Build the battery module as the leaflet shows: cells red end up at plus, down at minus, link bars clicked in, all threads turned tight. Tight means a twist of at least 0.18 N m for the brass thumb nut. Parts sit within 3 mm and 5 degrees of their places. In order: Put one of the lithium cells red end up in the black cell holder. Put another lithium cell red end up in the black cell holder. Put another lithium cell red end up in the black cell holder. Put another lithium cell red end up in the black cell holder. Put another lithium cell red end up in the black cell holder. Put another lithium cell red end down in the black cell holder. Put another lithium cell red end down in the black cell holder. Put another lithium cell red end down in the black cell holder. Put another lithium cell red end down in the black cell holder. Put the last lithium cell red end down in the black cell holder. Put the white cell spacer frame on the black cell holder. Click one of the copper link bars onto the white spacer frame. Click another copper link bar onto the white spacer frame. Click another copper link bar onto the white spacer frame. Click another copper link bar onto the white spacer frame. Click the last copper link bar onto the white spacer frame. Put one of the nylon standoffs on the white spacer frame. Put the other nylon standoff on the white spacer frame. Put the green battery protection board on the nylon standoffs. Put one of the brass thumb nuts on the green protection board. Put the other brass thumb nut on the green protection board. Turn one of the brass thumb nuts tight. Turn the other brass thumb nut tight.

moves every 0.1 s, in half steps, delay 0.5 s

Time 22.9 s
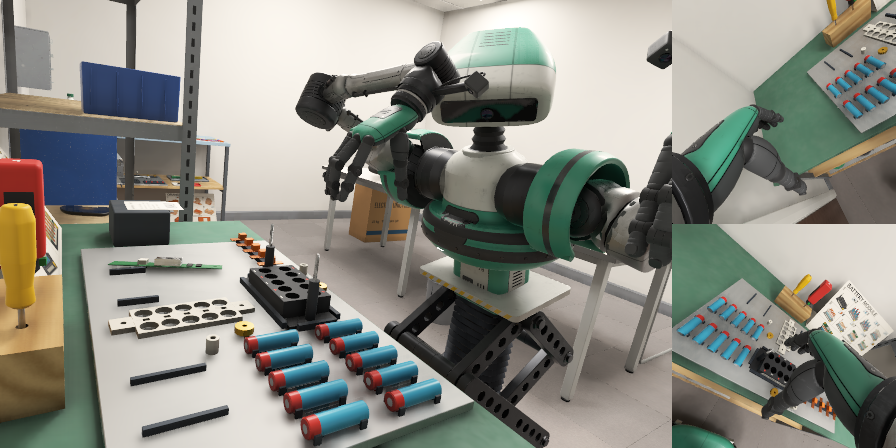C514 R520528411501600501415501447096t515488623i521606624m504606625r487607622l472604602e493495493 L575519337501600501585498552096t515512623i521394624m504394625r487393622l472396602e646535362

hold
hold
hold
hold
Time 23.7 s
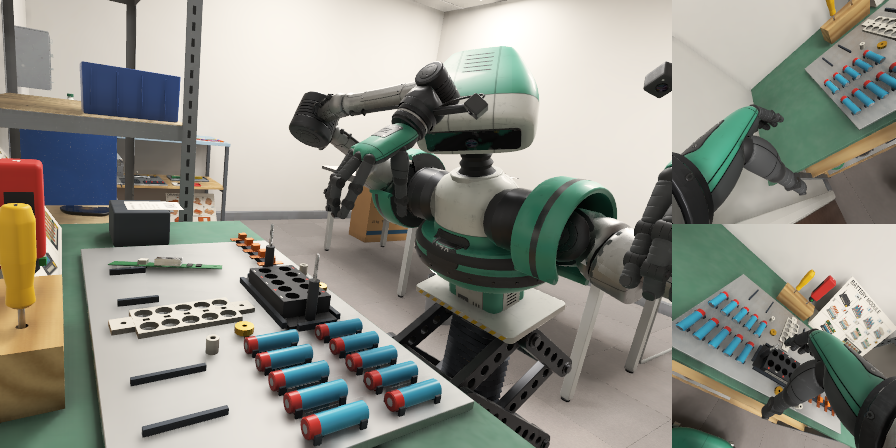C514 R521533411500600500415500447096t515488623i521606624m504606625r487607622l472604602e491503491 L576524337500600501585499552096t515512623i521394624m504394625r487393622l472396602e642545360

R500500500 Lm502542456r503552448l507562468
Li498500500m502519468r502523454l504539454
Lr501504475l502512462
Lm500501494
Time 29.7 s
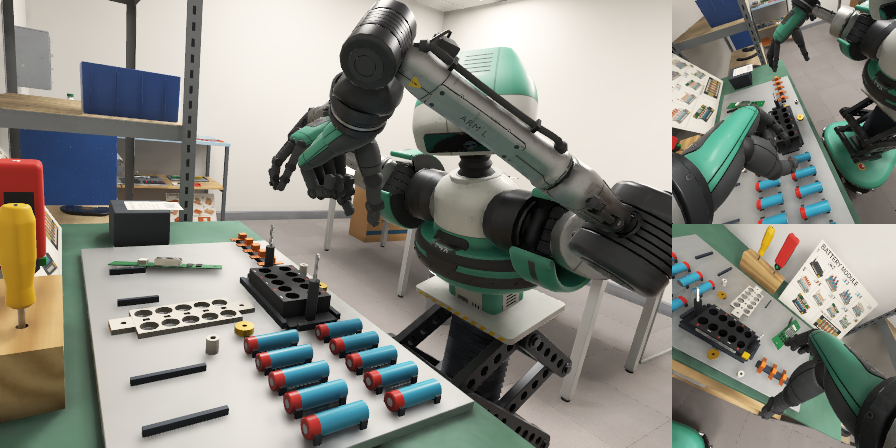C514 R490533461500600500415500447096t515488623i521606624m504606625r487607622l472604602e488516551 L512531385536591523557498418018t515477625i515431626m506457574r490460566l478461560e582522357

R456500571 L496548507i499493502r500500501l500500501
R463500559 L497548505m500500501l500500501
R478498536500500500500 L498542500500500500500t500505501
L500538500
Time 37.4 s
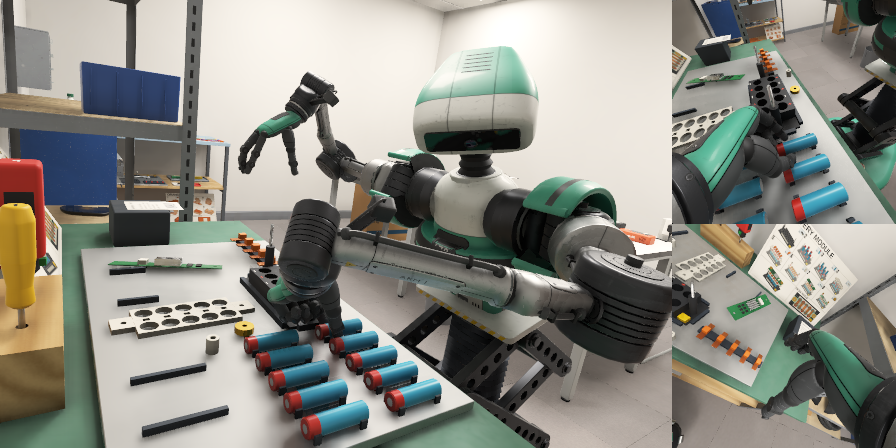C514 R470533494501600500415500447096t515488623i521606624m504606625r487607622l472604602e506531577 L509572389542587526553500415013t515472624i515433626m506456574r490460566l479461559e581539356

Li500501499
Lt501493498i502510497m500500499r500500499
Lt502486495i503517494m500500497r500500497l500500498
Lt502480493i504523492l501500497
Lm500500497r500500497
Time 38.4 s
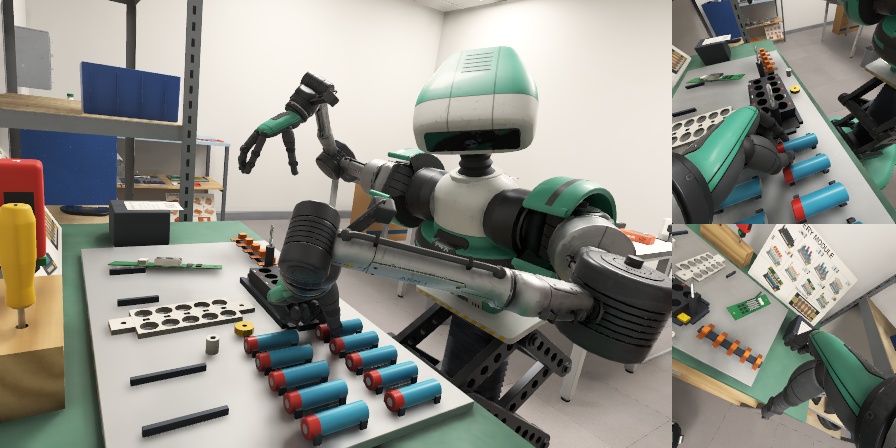C514 R470533494500600500415500447096t515488623i521606624m504606625r487607622l472604602e506531577 L509572389542587526553500415005t516467624i517438626m506456572r490460563l479461557e581539356

L502416500502500500500t501492497i500509496m500500497r500499498l500499498
L499400502499498502500t501491497i501510496m500500497r500499498e489454505
L498412507493498506500t500504503i499496503m500501508r500500508l500501507
L499454504t500503503i499497503
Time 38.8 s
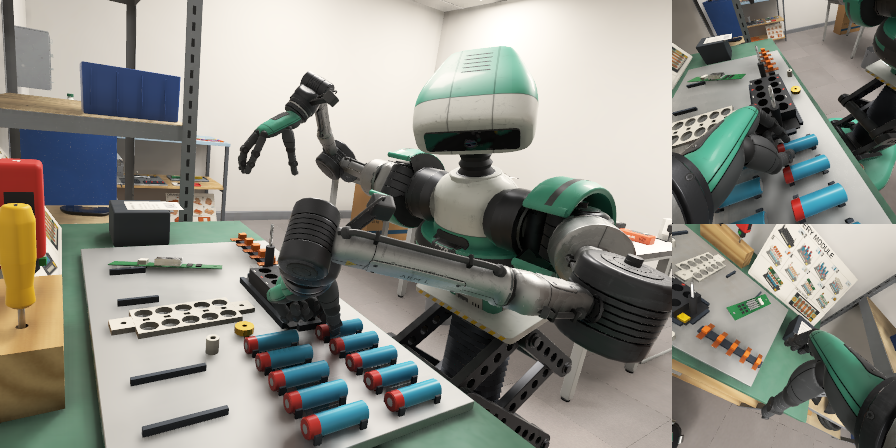C514 R470533494500600500415500447096t515488623i521606624m504606625r487607622l472604602e506531577 L508568389543587526554499416000t516458621i518448623m506456568r491460560l479461554e581538357

Lt500501502i499499502
L500502500500500500500t500497500i500504500
L500500500t500495498i501505498
Lt501488496i502512495m500500498r500500497l501499498
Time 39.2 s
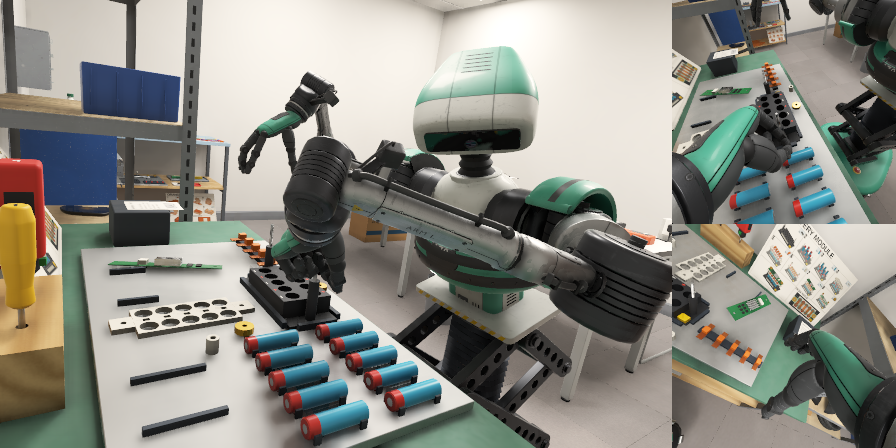C514 R470533493501600500415500447096t515488623i521606624m504606625r487607622l472604602e506531577 L508550389541587526554499416000t515458622i517448623m507456565r490459558l479460552e579530357

L502506501t501487496i502513495r500500498l501500498
L502530501502502500500t501496498i501504498m500500499
L504554499503502497500t500509500i499492500m500500501r500500501l500500501
L503564497503500497500t500516500i499485500m500500502r500500502
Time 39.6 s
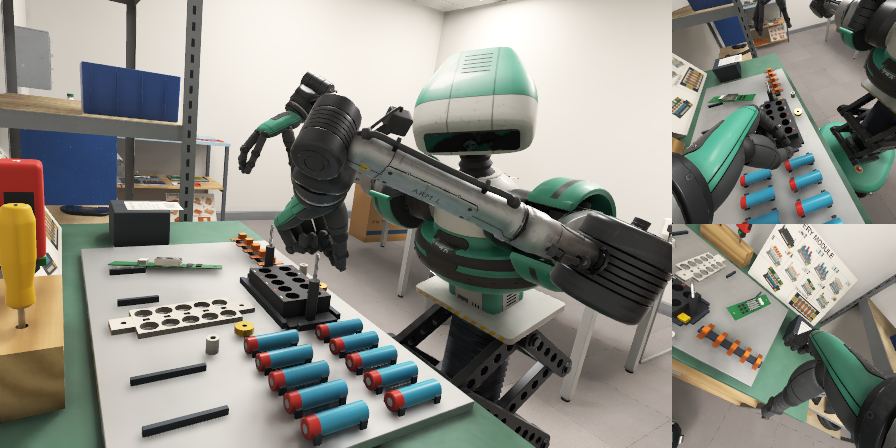C514 R470533493500600500415500447096t515488623i521606624m504606625r487607622l472604602e506531577 L508547390540588524555498416000t515459624i516446626m506457574r490460566l478461560e579529357

L503562497503500497500
L504552501i499491501
L502538501e503510497
L502524500500502500500e504502499
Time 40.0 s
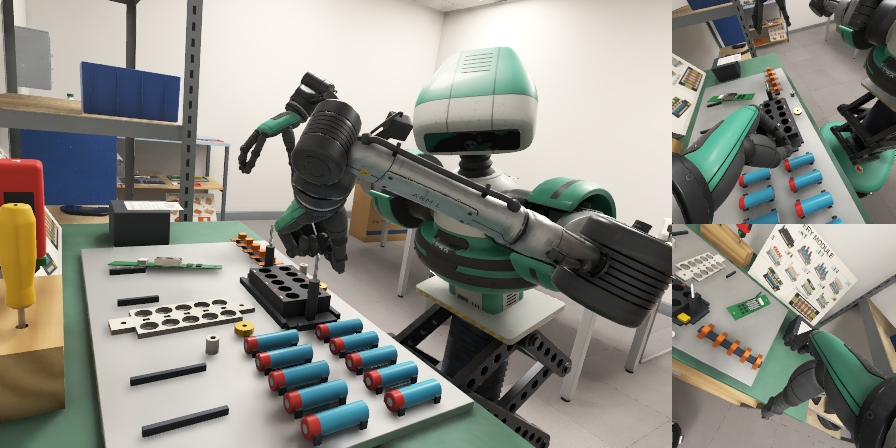C514 R470533494500600500415500447096t515488623i521606624m504606625r487607622l472604602e506531577 L508552390541588525554499416000t515458624i517447625m507457572r490460564l479461558e580532357

L500510500
L500504500
hold
hold
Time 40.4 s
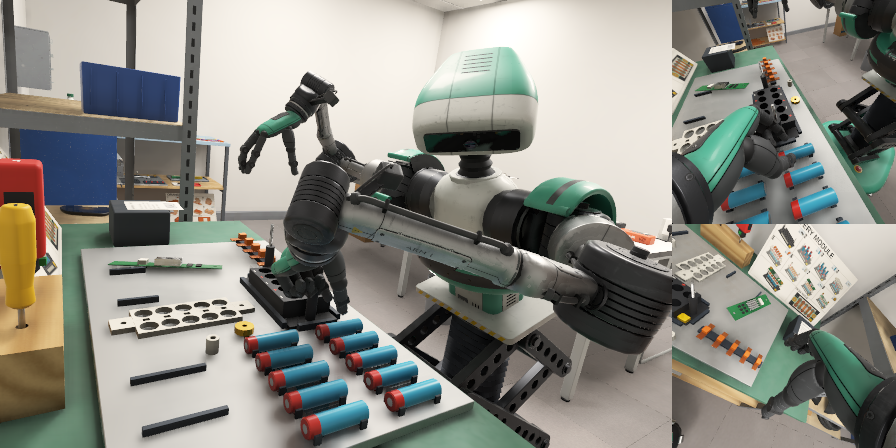C514 R470533494500600500415500447096t515488623i521606624m504606625r487607622l472604602e506531577 L509564390543587526554499416013t515473624i515433625m507457574r490460566l479461559e582537356

Lt500499501
hold
L500500500t500499500
L501506498
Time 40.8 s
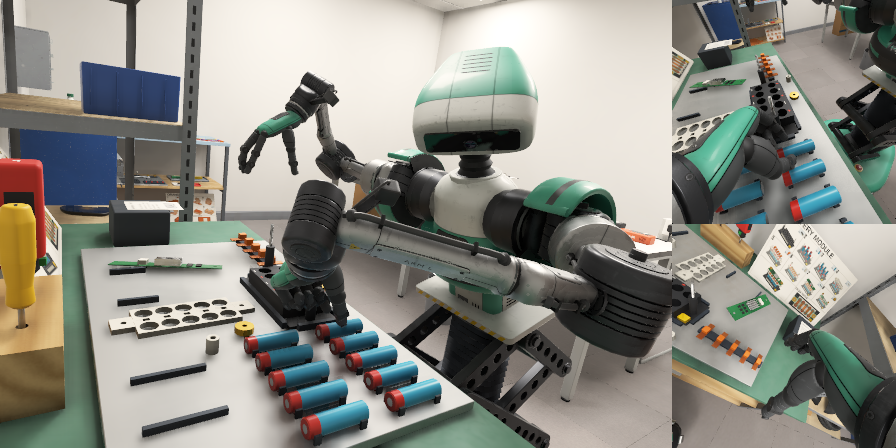C514 R470533494500600500415500447096t515488623i521606624m504606625r487607622l472604602e506531577 L509567390543587526553500415014t515474624i515433626m507457574r490460566l479461559e581537356

L501514498500498502500
L502518500
L500518500500500500500
L500514500
L500510502
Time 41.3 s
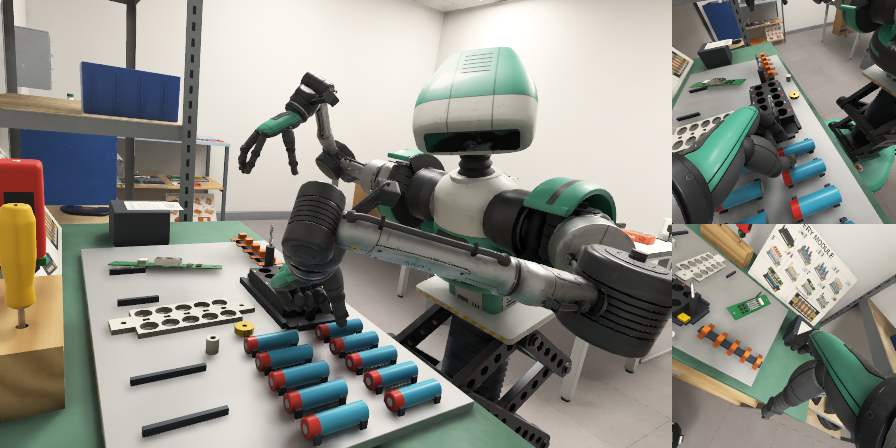C514 R470533494500600500415500447096t515488623i521606624m504606625r487607622l472604602e506531577 L509567389543587526553500415013t515473624i515433626m507457574r490460566l479461559e582538356

hold
hold
hold
Lt500501501
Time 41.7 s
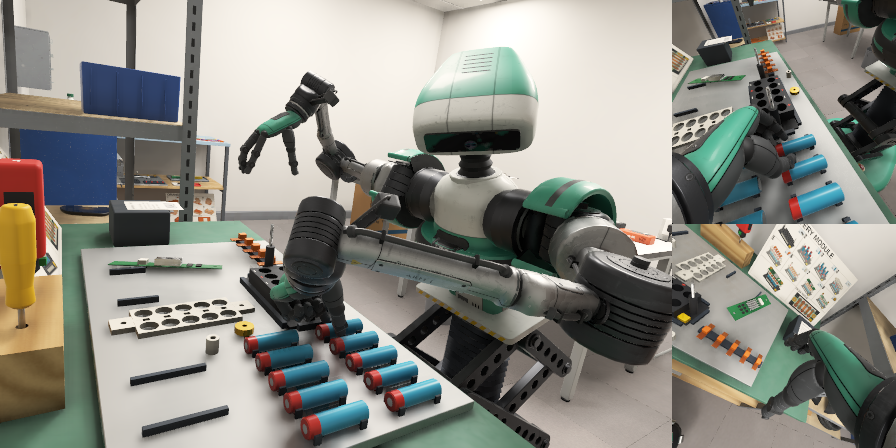C514 R470533494500600500415500447096t515488623i521606624m504606625r487607622l472604602e506531577 L509571389542587527554500416013t515473624i515433626m507457574r490460566l479461559e582539356

hold
L501500498
hold
Lt499502500
hold
Lt499503500
Lt499497500i500504500
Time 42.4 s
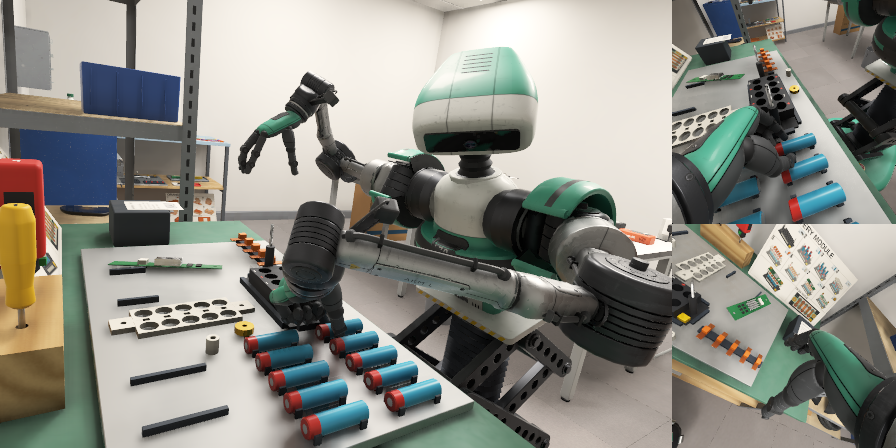C514 R470533494500600500415500447096t515488623i521606624m504606625r487607622l472604602e506531577 L509572389542587527553500415012t515472625i515433626m507457574r490460566l479461559e582540356

Lt499496500i500505500
Li500506500
Lt500495500i500501500
Lt500496500i500500499
Lt500496500
Lt500496499i501511498
Lt501489496i502519495m500500497r500500497l500500498
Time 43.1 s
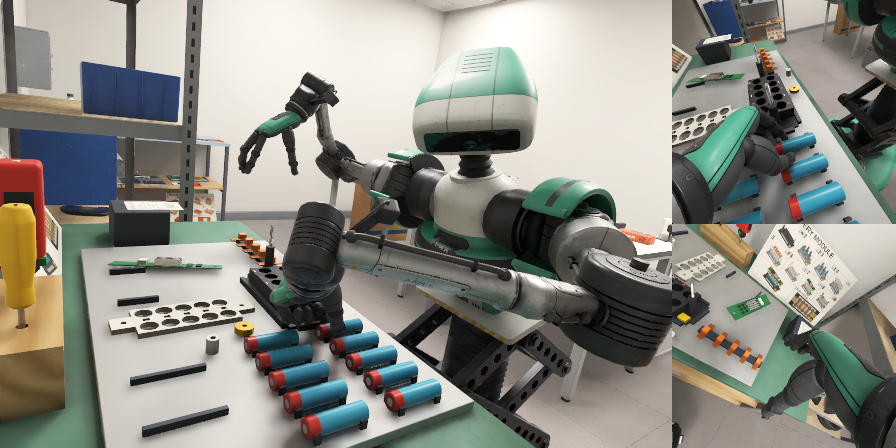C514 R470533494500600500415500447096t515488623i521606624m504606625r487607622l472604602e506531577 L509572389542587527554500416008t515468624i515434626m507457574r490460566l479461559e582540356

Lt502483493i504526492
Lt502482493m500500497r500500497l501500497
Lt502481493m500500497r500500497
Lm500500497r500500497l501499498
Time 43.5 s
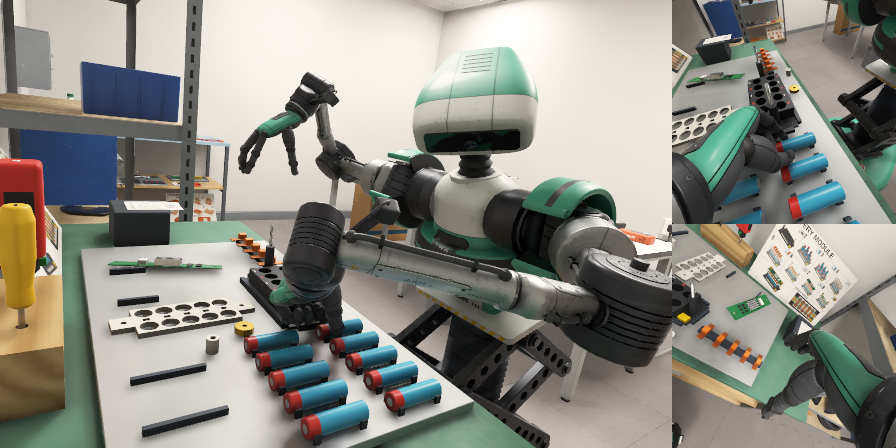C514 R470533494500600500415500447096t515488623i521606624m504606625r487607622l472604602e506531577 L510572389542587527554500416005t515466625i515434626m507457574r490460566l479461559e582540356

Lm500500497r500500497l500500498
Lm500500497r500500497l500500498
hold
Lt501488496i502515496
Lt500497499i500504499m500500501r500500501l500500501
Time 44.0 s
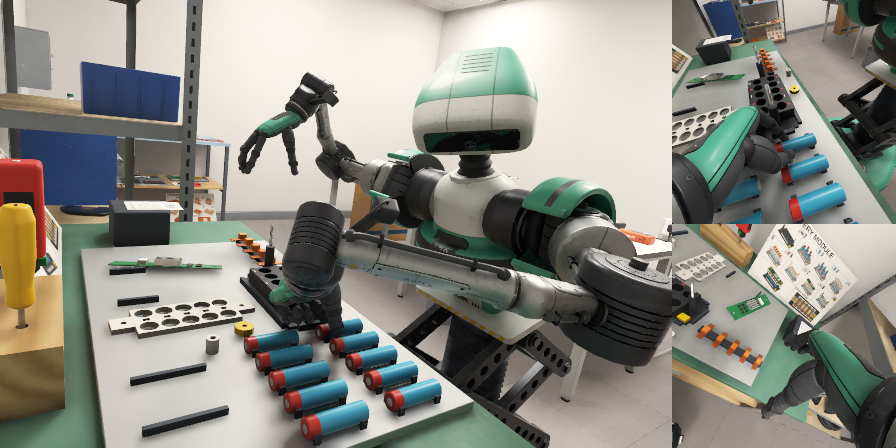C514 R470533494500600500415500447096t515488623i521606624m504606625r487607622l472604602e506531577 L509571389542587527554500416004t515465624i515437626m507457570r490460562l479461556e582540356

Lt500501500i500499500
Lt500502500i500499500
Lt500502500i500499500
Lt500503500i500499499
Lt500505500i500498499m500500502r500500502l500500501
Lm500501503r500500503l500500502
Li500499499m500501504r500499503l501501503
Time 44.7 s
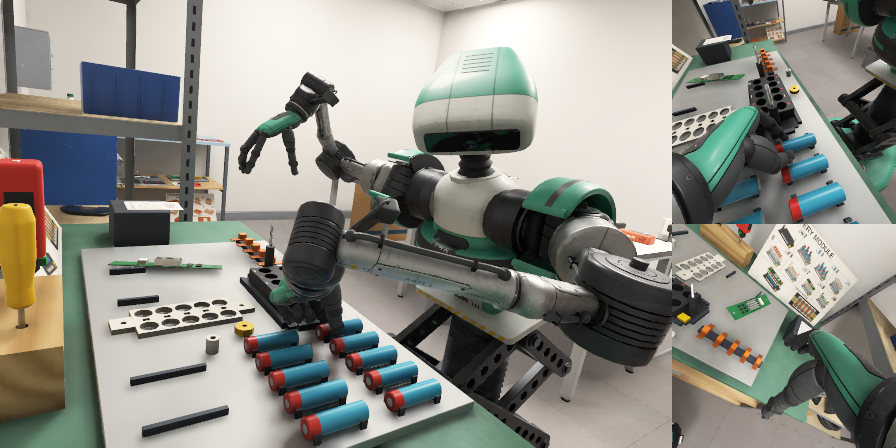C514 R470533494500600500415500447096t515488623i521606624m504606625r487607622l472604602e506531577 L509571389542587527554500416006t515466624i515434626m507457567r490460560l478460555e582540356

Lt500503501i500501500r500499503
L500500500m499500502r500500502l500500502
L499504502t500503500i500502500m499499502r500500502
L499506502t500503500l500500501
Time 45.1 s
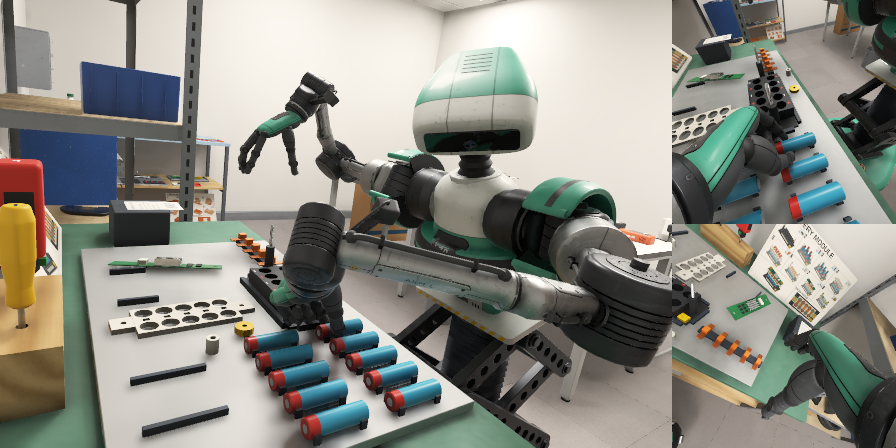C514 R470533494500600500415500447096t515488623i521606624m504606625r487607622l472604602e506531577 L510572389542587527554500416011t515470624i515432626m507457569r490460561l478460555e583540356

Lt500503500m500499502
hold
Lt499503500l500500501
hold
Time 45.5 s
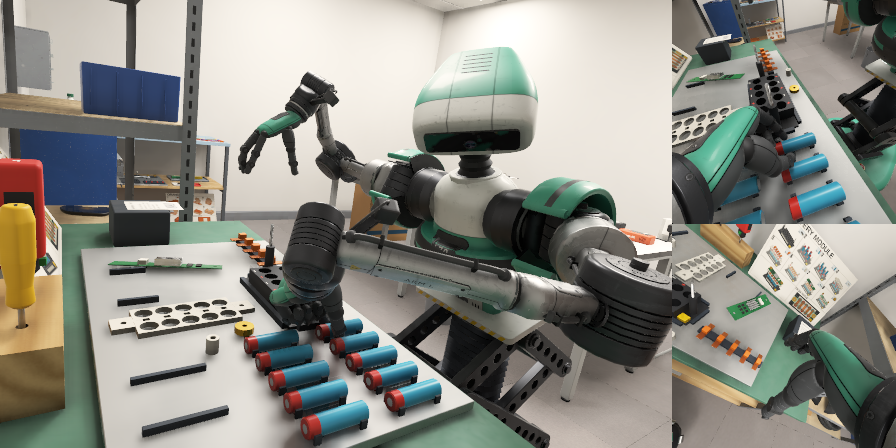C514 R470533494500600500415500447096t515488623i521606624m504606625r487607622l472604602e506531577 L509572389542587527554500416012t515471625i515432626m506458572r490459565l479461558e582540356

Lt499498500i500503500
Li500504500
Lt499497500i500504500
Lt500497500i500501500
Lt500497501i500500499
Lt500497501
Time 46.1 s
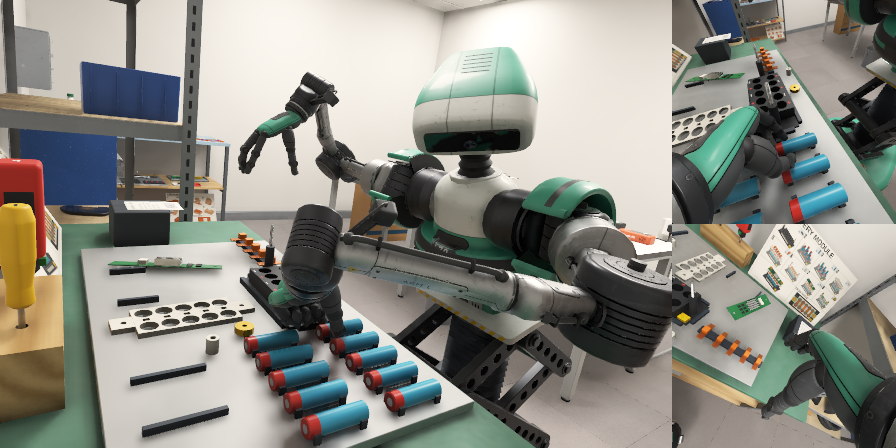C514 R470533494500600500415500447096t515488623i521606624m504606625r487607622l472604602e506531577 L509572389542587526553500416012t516472624i515433625m506457574r490459566l478461560e582540356

Lt501497499i501506499
Lt501490496i502514497m500500497r500500498l501500498
Lt502484494i503520494r500500497
L500500500500502498500t502483494i503520493m500500497l501500497
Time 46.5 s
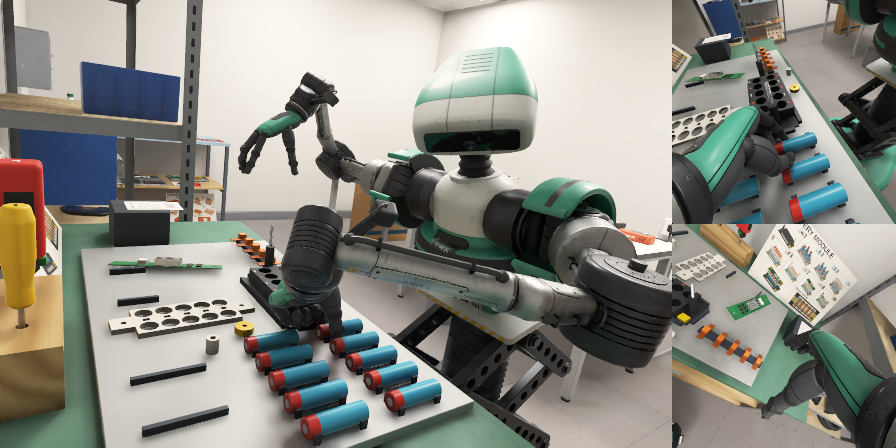C514 R470533494500600500415500447096t515488623i521606624m504606625r487607622l472604602e506531577 L509572389542587527554500416008t515469624i515435625m506457574r490459566l478461560e582540356

Lt502482494i503520493m500500497r499500497l501500497
L502500500500500500500m500500497r499500497
L502498500m500500497l500500498
L500496500m500500497r500500497l500500498
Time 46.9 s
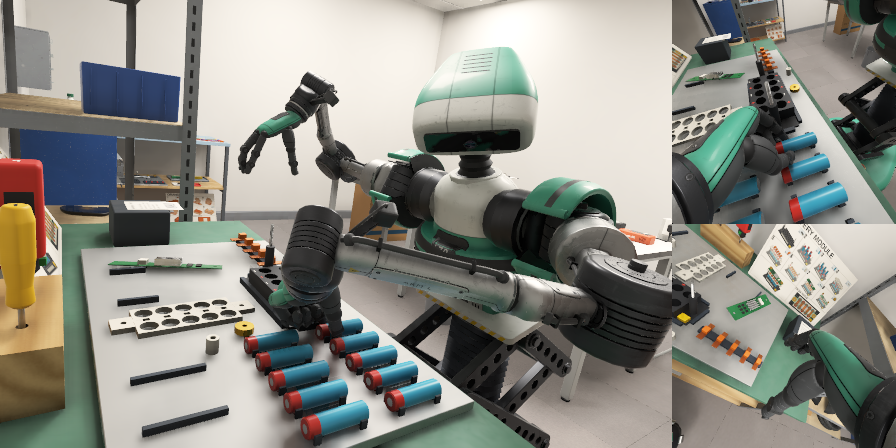C514 R470533494500600500415500447096t515488623i521606624m504606625r487607622l472604602e506531577 L509573389542587527554500416006t515467624i516437625m506456572r491459564l479461558e582540356

L500486500
L500464500m500500497r500499497l500499498
L500442500
L500420500m500500497r500499498l500499498e493466504
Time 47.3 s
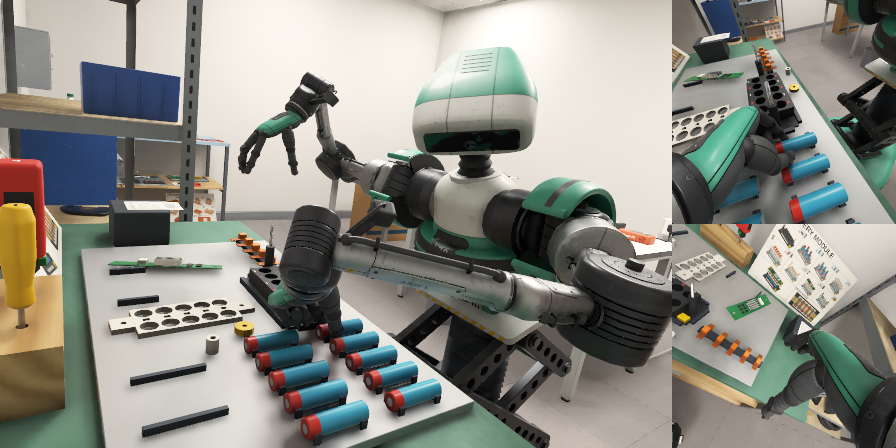C514 R470533494500600500415500447096t515488623i521606624m504606625r487607622l472604602e506531577 L509573389543587526553500415005t515467624i515437625m506456569r490459561l479461555e582540356

L500402502498500500500e489456505
L498392507491498506500e491448506
L493400514483492515500m500499499r500499499l500499499
L487428524469486526500
